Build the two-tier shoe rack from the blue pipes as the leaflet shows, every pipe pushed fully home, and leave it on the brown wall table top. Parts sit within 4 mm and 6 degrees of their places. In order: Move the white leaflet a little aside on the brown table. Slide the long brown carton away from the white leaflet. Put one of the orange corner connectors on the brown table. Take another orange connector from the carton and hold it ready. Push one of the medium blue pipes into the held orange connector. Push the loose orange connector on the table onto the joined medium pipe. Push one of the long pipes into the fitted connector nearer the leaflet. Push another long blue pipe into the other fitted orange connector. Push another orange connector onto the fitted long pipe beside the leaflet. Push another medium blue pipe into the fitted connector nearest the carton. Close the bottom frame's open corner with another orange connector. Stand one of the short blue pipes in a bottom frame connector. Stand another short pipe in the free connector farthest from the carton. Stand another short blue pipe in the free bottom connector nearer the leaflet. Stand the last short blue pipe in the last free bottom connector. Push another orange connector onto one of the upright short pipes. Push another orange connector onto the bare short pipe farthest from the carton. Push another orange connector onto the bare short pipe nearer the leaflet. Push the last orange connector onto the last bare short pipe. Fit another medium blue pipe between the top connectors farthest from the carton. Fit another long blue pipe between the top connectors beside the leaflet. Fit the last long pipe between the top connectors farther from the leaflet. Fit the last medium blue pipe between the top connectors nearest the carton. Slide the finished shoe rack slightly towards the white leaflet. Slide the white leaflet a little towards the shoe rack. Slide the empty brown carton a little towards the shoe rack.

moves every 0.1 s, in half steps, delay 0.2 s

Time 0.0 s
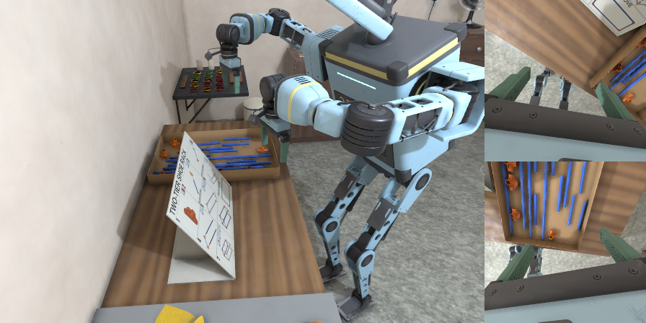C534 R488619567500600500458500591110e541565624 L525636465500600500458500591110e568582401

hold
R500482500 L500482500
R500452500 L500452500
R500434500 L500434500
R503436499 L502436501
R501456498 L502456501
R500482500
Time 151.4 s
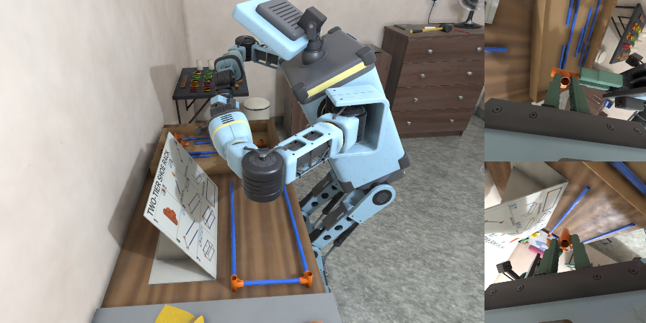C534 R484643513502570429568551553022e504593625 L484642506497571571498429571015e511606394

hold
R500498500500502500478
hold
hold
hold
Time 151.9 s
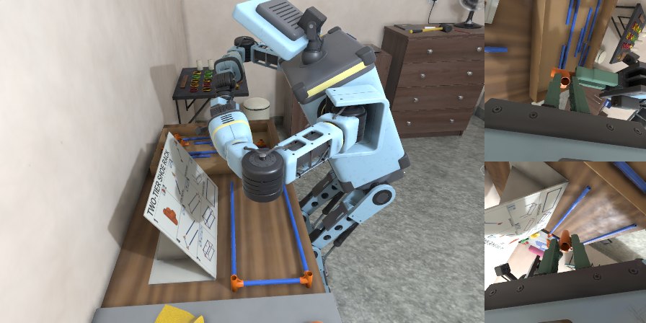C534 R484644512502570429568551552016e504592625 L484642506497571571498429570015e511606394

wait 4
R502500501
hold
hold
L498500499500500500511
hold
R501500498500498500500
R500500500
R502502501502500501500 L501498498
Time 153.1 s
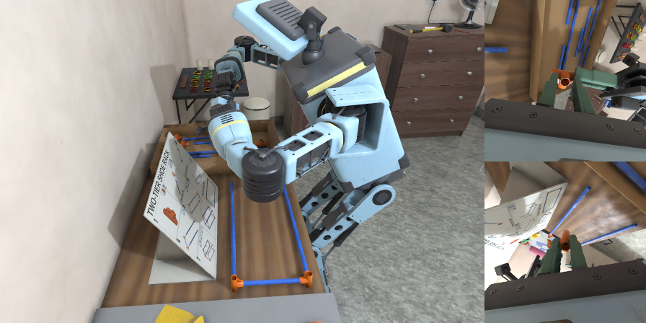C534 R484644512502570429568551552015e504593625 L484642506498570571498429570026e511606394

R511518500516494504500 L502484484
R521536495532488510500e476458452 L502472467500496496496
R530558488548482514500e460444414 L504486452498484484500
R534574483560478517500e452444381 L506512445494472472500
R535580481563474514500e453456355 L506538445491460462500
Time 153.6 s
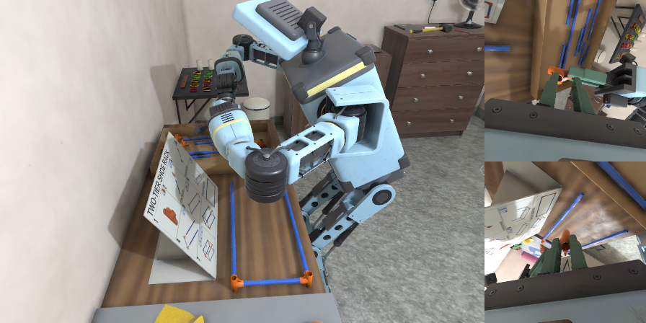C534 R488650512502581442562545565015e498585615 L484639501497571570494430571022e515605389

R537580482560474510500 L507558449489452455500
R534572485553478508500 L506564451489446455500
R526568489543482506500 L506566451487444456500
R515560495525488503500 L509566450489444457500
R505550498 L506564451489442457500e524508482
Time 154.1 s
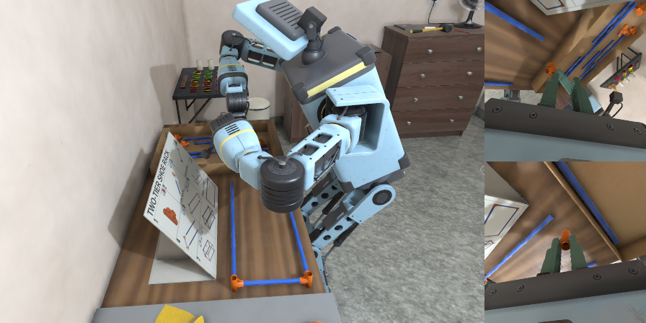C534 R497671507500600493540506591015e489581577 L486652486497578562440449562022e523606383

R502528501501500498500 L506564451488442459500e521504485
L506564451488442463500e520506488
R500500500 L509566450488440463500
L507566453489444468500
L504562467492462477500
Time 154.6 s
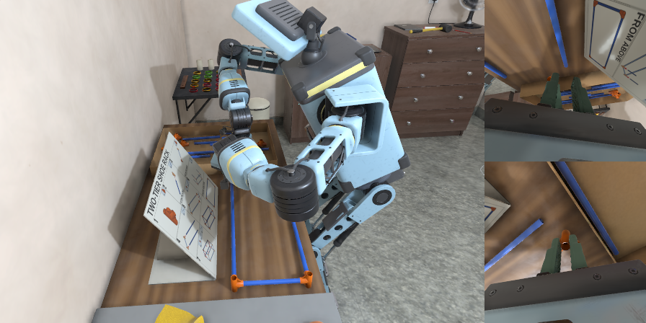C534 R498679507500600500537500593015e488585573 L488670472498586552403485520022e529609379

L501550486495480490500
L501530496
hold
L500500500500500500500
hold
